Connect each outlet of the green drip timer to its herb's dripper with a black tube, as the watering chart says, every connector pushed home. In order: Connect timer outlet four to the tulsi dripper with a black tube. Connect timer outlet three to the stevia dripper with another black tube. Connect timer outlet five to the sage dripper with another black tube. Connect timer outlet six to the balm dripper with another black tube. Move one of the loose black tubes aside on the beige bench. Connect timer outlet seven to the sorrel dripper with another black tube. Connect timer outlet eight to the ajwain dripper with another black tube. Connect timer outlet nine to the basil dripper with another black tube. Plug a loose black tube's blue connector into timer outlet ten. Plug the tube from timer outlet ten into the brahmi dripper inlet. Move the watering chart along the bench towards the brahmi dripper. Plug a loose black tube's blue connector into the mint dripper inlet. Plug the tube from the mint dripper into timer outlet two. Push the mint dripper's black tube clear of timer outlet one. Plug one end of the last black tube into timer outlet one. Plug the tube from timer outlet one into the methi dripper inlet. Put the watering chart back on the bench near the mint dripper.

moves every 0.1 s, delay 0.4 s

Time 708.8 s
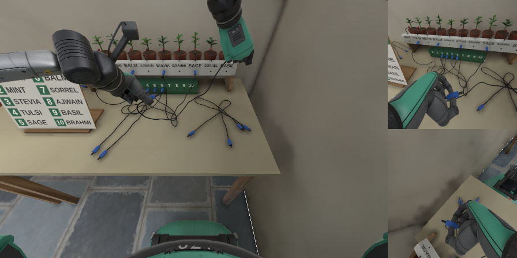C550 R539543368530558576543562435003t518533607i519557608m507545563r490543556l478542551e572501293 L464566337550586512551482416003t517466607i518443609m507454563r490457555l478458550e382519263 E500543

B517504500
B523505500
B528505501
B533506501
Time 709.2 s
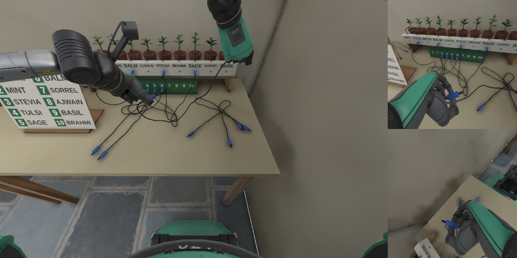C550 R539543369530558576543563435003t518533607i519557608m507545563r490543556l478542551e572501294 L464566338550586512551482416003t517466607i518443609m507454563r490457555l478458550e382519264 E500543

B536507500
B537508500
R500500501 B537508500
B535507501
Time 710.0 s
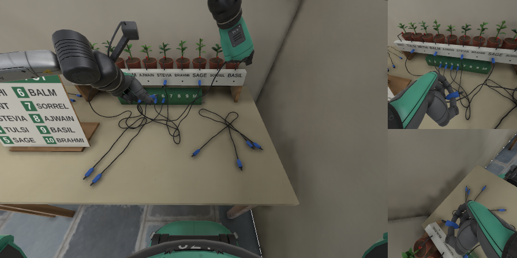C550 R539543369529558576544562435003t519533607i519557608m507545563r490543556l478542551e573501291 L465566337550586512551482416003t517466607i518443609m507454563r490457555l478458550e382519261 E500543

B510502500
hold
hold
hold
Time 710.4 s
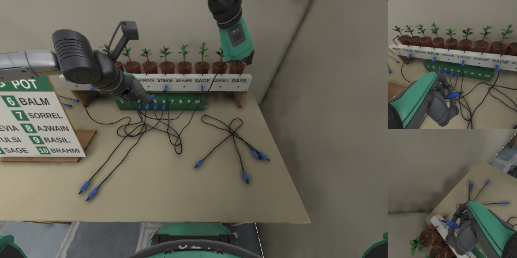C550 R539543369529558576544562435003t519533607i519557608m507545563r490543556l478542551e572501292 L464566337550586511551481416003t517466607i518443609m507454563r490457555l478458550e382519262 E500543

Rt500506497i501494497
hold
hold
hold
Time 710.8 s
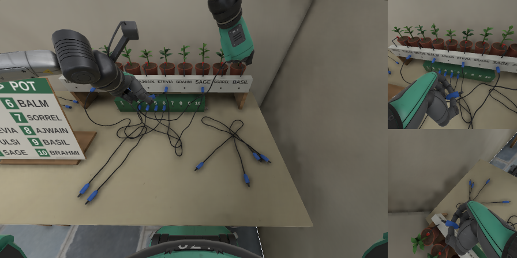C550 R539543369529558576544562435003t519533607i519557608m507545563r490543556l478542551e572501294 L464566337550586512551482416003t517466607i518443609m507454563r490457555l478458550e382519263 E500543

hold
hold
hold
hold
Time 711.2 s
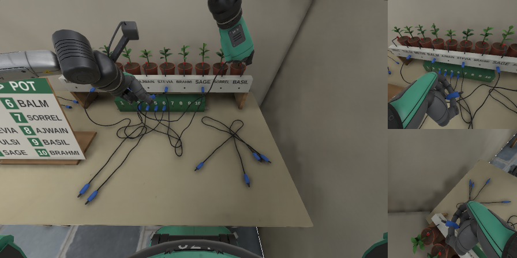C550 R539543369529558576544562435003t518533607i518557608m507545563r490543556l478542551e572501293 L464566337550586512551482416003t517466607i518443609m507454563r490457555l478458550e382519263 E500543

R500501499499499500500t500507496i501493496 L501506504500498501500t501492496l500501501
R500502497499497499500t500510494i502490494l501500501 L504512508500495502500t501489494i502511494r500500501
R501503496498493498500 L509518513501490503500t502488494
R502504495496490497500t501511495i502489494 L513521516502485504500
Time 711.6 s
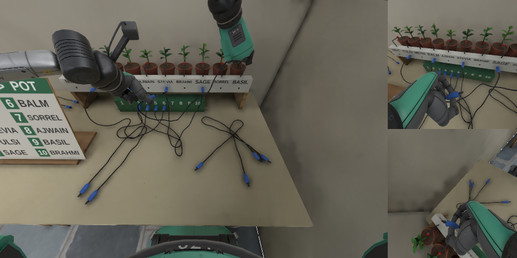C550 R539543369529558576544562435003t518533607i518557608m507545563r490543556l478542551e572501293 L464566337550586512551482416003t517466607i518443609m507454563r490457555l478458550e382519263 E500543

R503504495495489496500 L516522516502483505500t502488494i503512493
R503504495495489495500 L517520515503482505500r500500499
R502503495495489495500 L517517514504482505500t502485492i503514491
R502503494495489496500 L516516512504482505500t503483491i502516490
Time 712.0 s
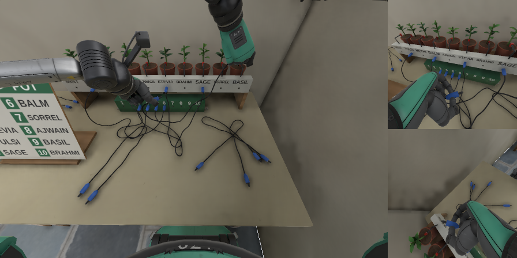C550 R539544367524560576551559438002t517534606i518557608m507545563r490543556l478542551e575501293 L467573343545587519563485423002t517466606i518443609m507454563r490457556l478458551e388519272 E500543

R502503494495489496500l500500499 L515516511503483506500t503484491i501516490
R502503494495489495500 L514517511503483506500t503487493i503514492l501499499
R502502494495490494500 L513518511503483506500t502489495i502511494
R502502494495490494500 L512519511504483507500
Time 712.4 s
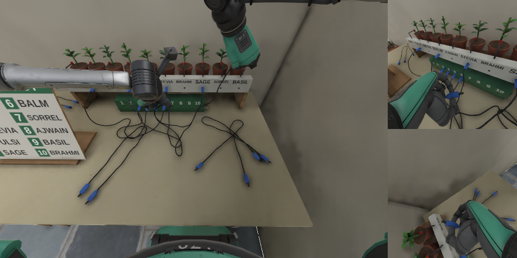C550 R540546365517564575563552442002t517534606i518557608m507545563r490543556l478542551e577501292 L473580349534589531579491439002t517466606i520443608m507454563r490457556l478459551e398519283 E500543

R501503494495489495500 L509520512504483507500
R502503494495489495500 L506523512503483507500
R501502493495489494500 L501527511503483507500
R500502492495490494500 L496532511503484508500t502487493i503513492
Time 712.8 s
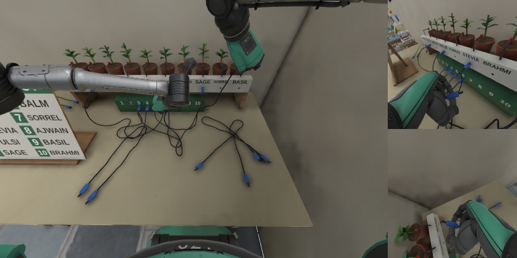C550 R540547363510568572575542449002t517534606i518557608m507545563r490543556l478542550e580500291 L478588354517590541592501461002t517466606i518443608m507454563r490457555l478458550e415523294 E500543

R499502492496491494500 L489536512503486508500t502485492i503515491
R499501493497493495500 L483537511503489507500t502487493i503513492
R499501495498495497500 L483529508503493504500t502485492i503515491
R499500497 L487518504502497502500t503483491i504517489
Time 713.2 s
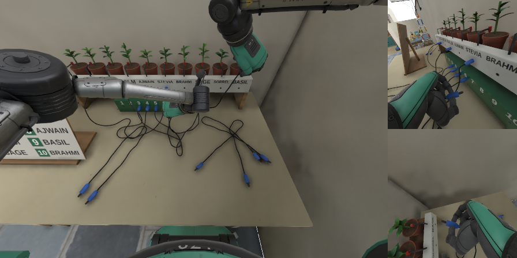C550 R540549360504573568586532460002t517534606i518557608m507545563r490543556l478542550e582500289 L479598359496588547598512485002t517466606i518443609m507454563r490457555l478458550e432530300 E500543

R499500498499499499500 L493508501t503480489i505519487
Lt502484492i503516490r499499500
L500500500500500500500t502489495i503512493m500500499r499499499
Lr500499500
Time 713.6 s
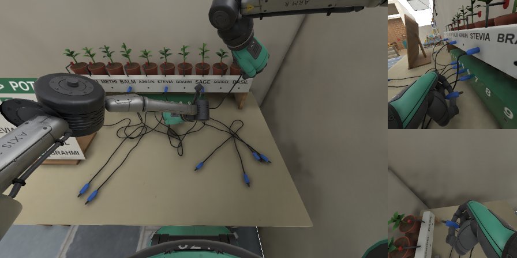C550 R540550357503575566591526467002t517534606i518557608m507545563r490543556l478542550e583499288 L472612364482586549598521499002t517466606i518443608m507454563r490457555l478458550e442540300 E500543

Lt502489495
hold
hold
hold
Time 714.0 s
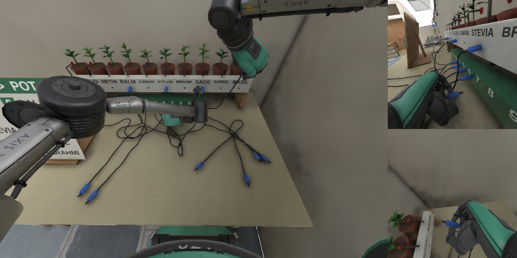C550 R540550357503576565591525467002t517534606i518557608m507545563r490543556l478542550e583499288 L471613364482585549598521500002t517466606i518443608m507454562r490457555l478458550e442542300 E500543

L500499506499499500500t501490495i502511494m500500501
L500498511497498499500t501491496i502510495
L500497513497497499500t501492496i502509495
L500497514497497499500t501492497
L501497514497497499500
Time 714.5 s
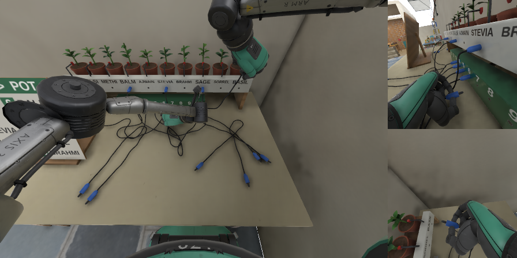C550 R540550357503576565591525467002t517534606i518557608m507545563r490543556l478542550e583499288 L471613364482585549598521500002t517466606i518443609m507455562r490456555l478458550e442542300 E500543

L501497513497498499500t501493497i501508495
L500498510
L500499507i501508496
L500499505
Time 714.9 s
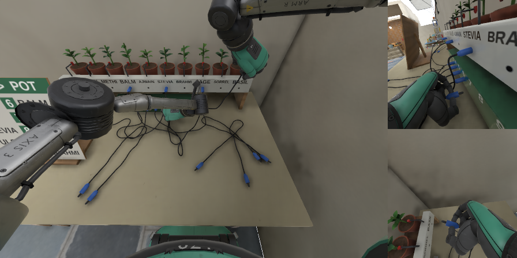C550 R540550357503576565591525467002t517534606i518557608m507545563r490543556l478542550e583499288 L471612370481588544598520503002t517466606i519443609m507455563r490456555l478458550e446542300 E500543

L500499505
L500499504t501493497
L501500503
L502499502
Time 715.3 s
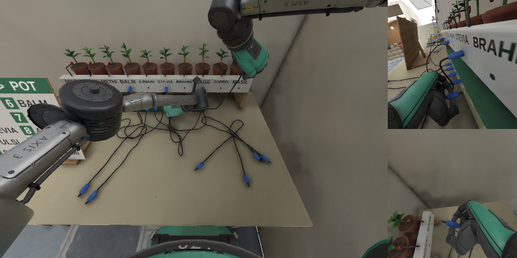C550 R540550357503576565591525467002t517534606i519557608m507545563r490543556l478542550e583499288 L471612374481589541598519504002t517466606i518443609m507455563r490456555l478458550e450543299 E500543

L502499502r499501500
L502499502t501491496i502510494
Lt501490496i502511494
Lt502489495i503512493
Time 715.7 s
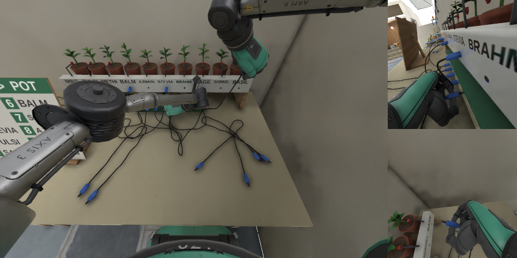C550 R540550357503576565591525467002t517534606i519557608m507545563r490543556l478542550e583499288 L471612375481589542598519504003t517466606i518443609m507455563r490456555l478458550e452544299 E500543

Lt502488494i503513492
L501500501500500500500t502487493i502514491
Li498514491
Lt502489494i502513492
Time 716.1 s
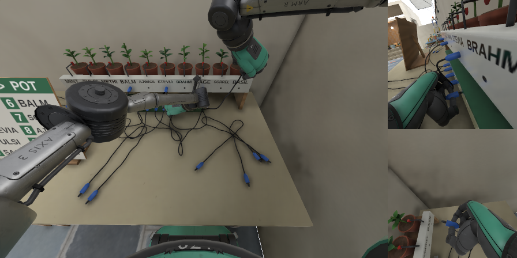C550 R540550357503576565591525467002t517534606i519557608m507545563r490543556l478542550e583499289 L472612375481589542598519504002t517466606i518443609m507455563r489457556l478458550e453544299 E500543

Lt502491496i503511494
Lt502490496i502512493
Lt501489495i498514492
Lt502488494i499515491
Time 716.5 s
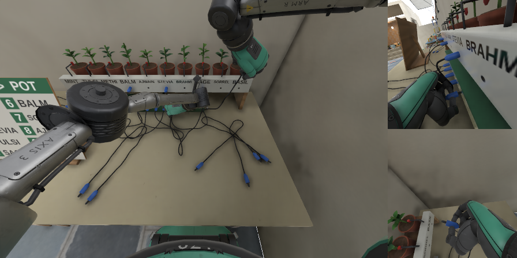C550 R540550357503576565591525467002t517534606i519557608m507545563r490543556l478542550e583499288 L472612375481589542598519504002t517465606i518443609m507455563r489457556l478458550e453544299 E500543

L501500502t502484491i500518488l500501501
L502500504t503479487i502523483e503505499
L501500505t504478487i505523483e505507498
L502500507t504478487e506507497
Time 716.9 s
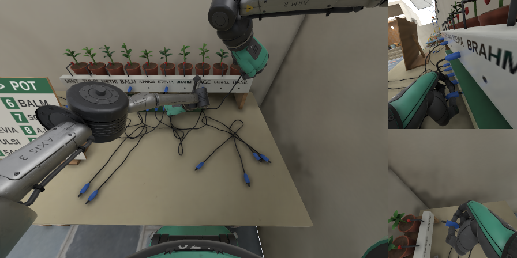C550 R540550357503576565591525467002t517534606i519557608m507545563r490543556l478542550e583499289 L472612375481589542598519504001t517465606i522442610m507455563r489457555l478458550e453544299 E500543

L502500508e508506497
L502500508e508506498
L502500510e510505497
L503500511e512505497
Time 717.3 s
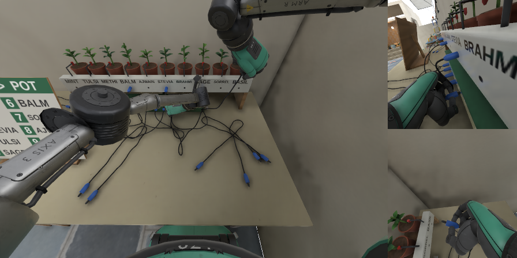C550 R540550357503576565591525467002t517534606i519557608m507545563r490543556l478542550e583499289 L472612377481589541598519504001t516465606i518443609m507454563r489457556l478458551e454546299 E500543

L503500511e512504497
hold
hold
L503500506
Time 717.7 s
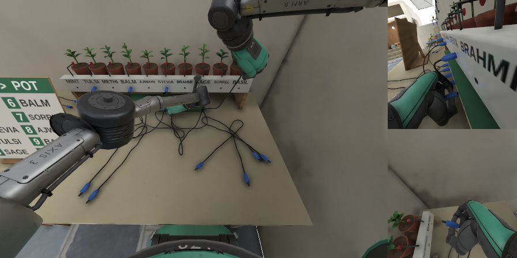C550 R540549357503576565591525467002t517534606i519557608m507545563r490543556l478542550e583499289 L472612379480589541598519505001t514464605i518442609m507455563r489457556l478458551e456548299 E500543

Rt502510496
hold
hold
hold
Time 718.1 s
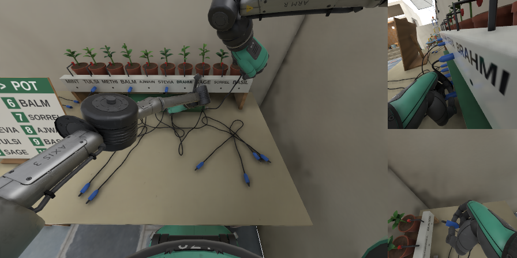C550 R540550357503576565591525467002t517534606i519557608m507545563r490543556l478542550e583499289 L472612379480589542598519505000t514463605i518442609m507455563r489457556l478458551e458549298 E500543

L502500503
L501500500
L500500498e492503501
L500499496e492505501
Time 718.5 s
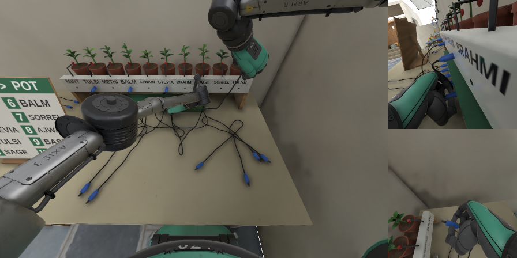C550 R540549357503576565591525467002t518534606i519557608m507545563r490543556l478542550e584499289 L472612380480589542598519505000t514463605i518442609m507455563r489457556l478458551e458549298 E500543

hold
hold
hold
hold
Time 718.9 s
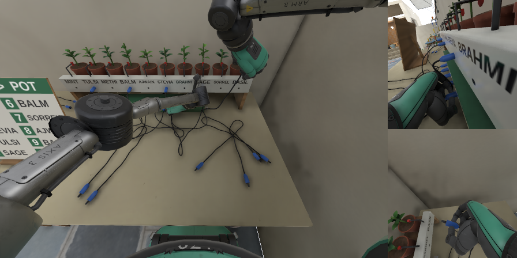C550 R540550357503576565591525467002t518534606i519557608m507545563r490543556l478542550e583499288 L472612378481589542598519504001t516464606i518442609m507455563r489457556l478458551e455549297 E500543

hold
L500499499
hold
hold
hold
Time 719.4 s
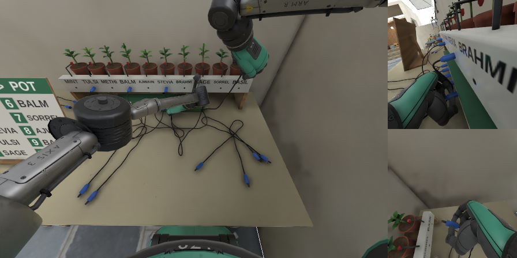C550 R540550357503576565591525467002t518534606i519557608m507545563r490543556l478542550e583499288 L472612378481589542598519504001t516464606i518443609m507455563r489457556l478458551e454550297 E500543

L500499499
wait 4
Lt504481488i505521485m500501501r500500501
Lt502491495i502509492m500501505r501501504l501501503
Lt502504499i500495497m500502508r501502508l501502507
Lt501508501i499490499m500500506r500501505l501502505
Lt501510502i499489500m500500504
Li499491501m500500505r500500502l500500502
Lt500503500i499494500r500500502
Lr500500502
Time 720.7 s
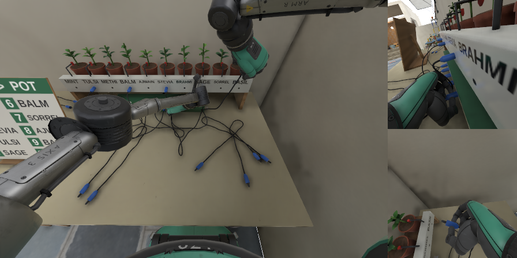C550 R540550357503576565591525467002t518534606i519557608m507545563r490543556l478542550e583499288 L472612378481589542598519504001t516465605i518442608m507456567r490459560l478460554e454550297 E500543

L500499499t500499499i500499500r500500502l501500501
L501496497i500501500
L502493494i500502500
L502491490i500502500r500501501l500500501
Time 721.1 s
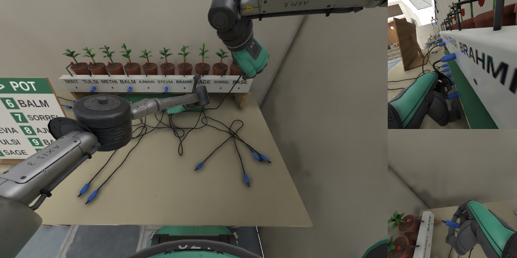C550 R540550357503576565591525467002t518534606i519557608m507545563r490543556l478542550e583499288 L472612378481589542598519504016t517475607i517430608m507456574r490459564l478461558e454549298 E500543

L501492487i500502500
L501493484i500502500
L501495482e487492503
L501496482e488490502
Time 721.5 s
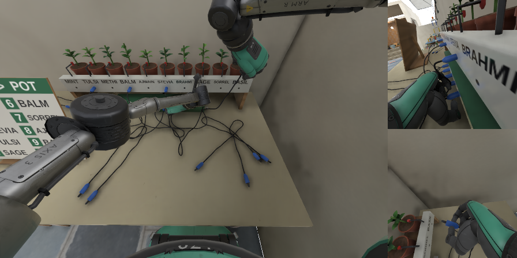C550 R540550357503576565591525467002t518534606i519557608m507545563r490543556l478542550e583499288 L472610377481589542598519504016t517474606i517430607m507456574r490459565l479461559e452549298 E500543

R500501500 L500493485500500499500
R499504501 L499489489500501498500
R497509503500499500500 L497481496501504496500
R496514505499497501500 L495471503502508494500e472476501
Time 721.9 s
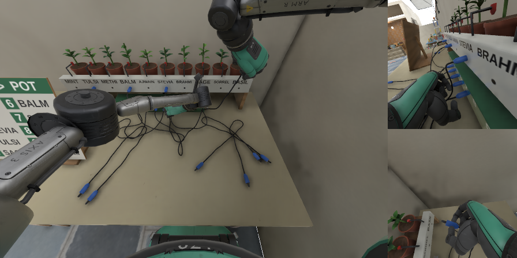C550 R540550357503576565591525467002t518534606i519557608m507545563r490543556l478542550e583499288 L473607370481589542598519504014t517473606i517432607m507456574r490460566l479461560e446546299 E500543

R495516506498495501500 L493466506502510491500e466469499
R494515506497494501500 L492465505503512489500
R492513506496492501500 L492467501503513488500
R491510507495490501500 L493471498503513487500
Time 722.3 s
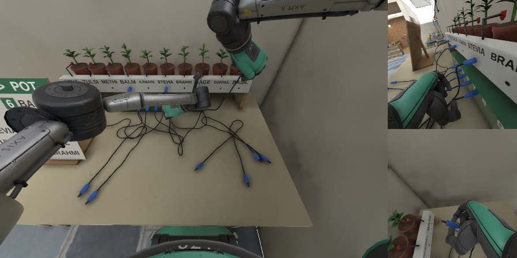C550 R540552358503576565591525467002t518534606i519557608m507545563r490543556l478542550e583500289 L473603366485589543599516501014t517473606i517432607m507456574r490460566l479461560e439542300 E500543

R489512509494487502500 L493474493502511487500
R488518510493485502500 L493476488502509488500
R490528511494485501500t502512494i502488493 L494478484502506492500
R491538512495488501500t502514493i503486492 L494478484501502496500
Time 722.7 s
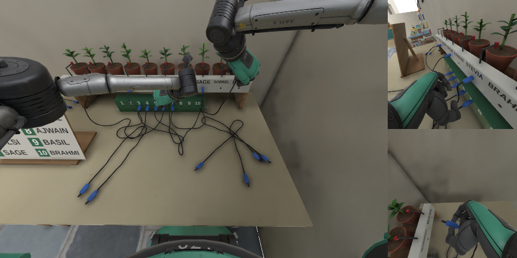C550 R537559360496579561593525474002t518534606i519557608m507545563r490543556l478542550e582503291 L470589368506587548599502485014t517473606i517432607m507456574r490460566l479461560e423531297 E500543

R494545512496491501500t502512494i501488493 L495478486500498500500
R496547510497494501500t503514493i498486491 L496478489500496502500
R498541507499496500500t503517491i503485490 L497481492500496503500
R499528505t503519489i504483489 L498487494500497503500
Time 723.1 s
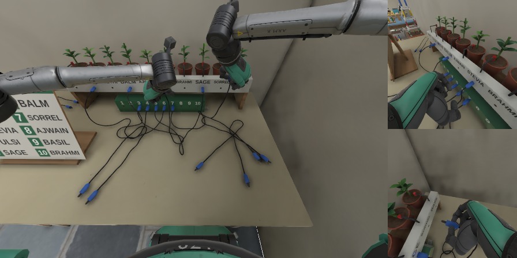C550 R532567364483584551596525491002t518534606i520557608m507545563r490543556l478542550e581507293 L469578363526583549595487472014t517473606i517432607m507456574r490460566l479461560e408527291 E500543

R500516503t503521487i504482487 L499492496
R500506501500500500500t503520488i504482488
Rt502516492i503486491m500501499r500501499 L500499500
Rt501511495i502490494
